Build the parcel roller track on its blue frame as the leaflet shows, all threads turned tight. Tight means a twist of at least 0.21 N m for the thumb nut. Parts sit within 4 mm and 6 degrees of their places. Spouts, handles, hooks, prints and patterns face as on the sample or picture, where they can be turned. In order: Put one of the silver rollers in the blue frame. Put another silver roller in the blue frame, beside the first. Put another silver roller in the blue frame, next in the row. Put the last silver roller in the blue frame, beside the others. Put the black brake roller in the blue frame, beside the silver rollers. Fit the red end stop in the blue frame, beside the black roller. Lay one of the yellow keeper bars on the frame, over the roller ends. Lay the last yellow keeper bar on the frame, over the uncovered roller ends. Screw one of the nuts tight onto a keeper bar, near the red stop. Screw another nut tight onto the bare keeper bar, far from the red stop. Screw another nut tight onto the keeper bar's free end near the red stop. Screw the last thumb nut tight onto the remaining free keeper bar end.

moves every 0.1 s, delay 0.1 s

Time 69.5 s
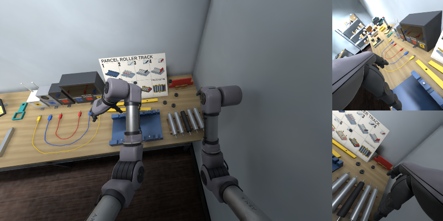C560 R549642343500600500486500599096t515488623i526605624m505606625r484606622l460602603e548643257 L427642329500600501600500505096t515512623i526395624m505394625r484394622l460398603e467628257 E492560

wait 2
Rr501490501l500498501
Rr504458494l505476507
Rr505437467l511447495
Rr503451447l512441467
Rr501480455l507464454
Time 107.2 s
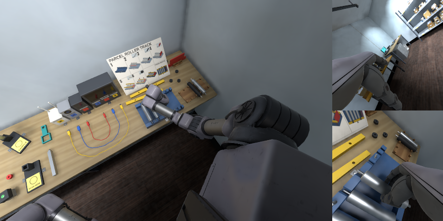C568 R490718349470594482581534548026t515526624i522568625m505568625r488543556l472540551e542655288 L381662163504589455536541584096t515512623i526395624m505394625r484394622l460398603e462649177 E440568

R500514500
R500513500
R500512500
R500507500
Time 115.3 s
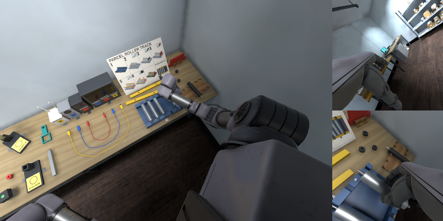C568 R509710360471594482580534549026t515526624i522567625m505567625r488543556l472540550e562653299 L381662163504589455536541584096t515512623i526395624m505394625r484394622l460398603e462649177 E440568

R487517493
R497511498
R499505500
R500502500
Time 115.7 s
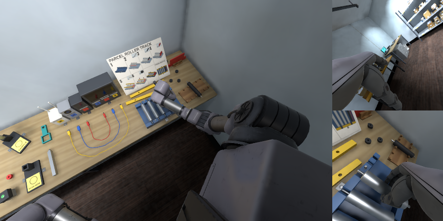C568 R502716356471594483581534548026t515526624i522567625m505567625r488543556l472540550e553655294 L381662163504589455536541584096t515512623i526395624m505394625r484394622l460398603e462649177 E440568

hold
hold
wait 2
R500505499499499500500
R500510499
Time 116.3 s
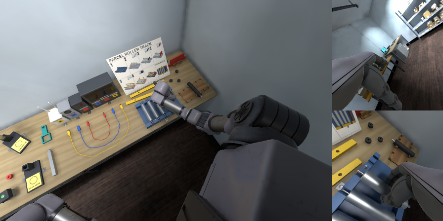C568 R502717356471594483581534548026t515526624i522567625m505567625r488543556l472540550e553655293 L381662163504589455536541584096t515512623i526395624m505394625r484394622l460398603e462649177 E440568

R500514499499499500500
R500514500
R500513500
R500511500
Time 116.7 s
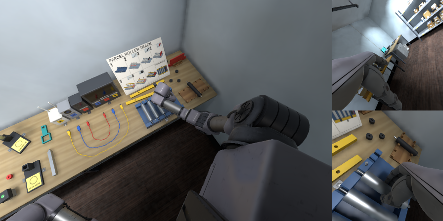C568 R502722355471594481580535549026t515526624i522567625m505567625r488543556l472540550e552655293 L381662163504589455536541584096t515512623i526395624m505394625r484394622l460398603e462649177 E440568

R500507500
hold
hold
hold
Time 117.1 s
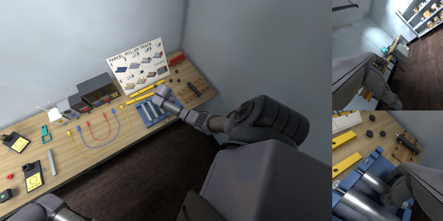C568 R502725355471594481580534549028t515525624i522568625m505568625r488543556l472540550e551655293 L381662163504589455536541584096t515512623i526395624m505394625r484394622l460398603e462649177 E440568

Rt501510498i500495499m500495498
Rt500499500i500499500m500499500
Ri500501500m500501500
R499500500
Rt500499500i500501500m500501500
Ri500501500
Rt500497500i500502500m500502500
Rt500498500i500502500m500502500
hold
Rm500502500r500499504l500499503
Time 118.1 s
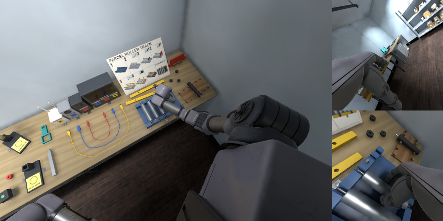C568 R502725355471594481580535549034t515522624i523571625m505571625r488543556l472540550e551655293 L381662163504589455536541584096t515512623i526395624m505394625r484394622l460398603e462649177 E440568

R500495500r500498506l501497505
R500486500t500499500i500501500r500497507l501498506
R506477504501499498500r500499505l500499505
R517472510502499495500r500500503
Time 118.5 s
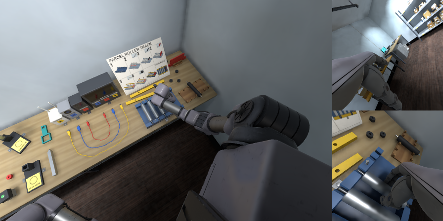C568 R502723355471594481580534549036t515521624i523572625m505573625r489540562l473538555e551655293 L381662163504589455536541584096t515512623i526395624m505394625r484394622l460398603e462649177 E440568

R529477516504499493500r500500502l500500502
R539487522506498491500
R545495525507498489500r500500501l500500501
R546498526508498488500
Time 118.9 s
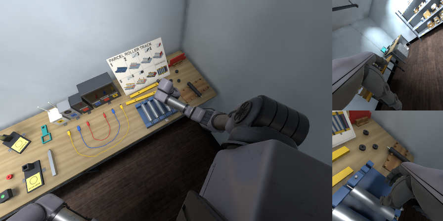C568 R513714362480597486582524552037t515521624i523572625m505573625r489540565l473538559e560654297 L381662163504589455536541584096t515512623i526395624m505394625r484394622l460398603e462649177 E440568

R546499526508498488500
R546500526508497488500
R546501526509498488500
R547501526509498488500
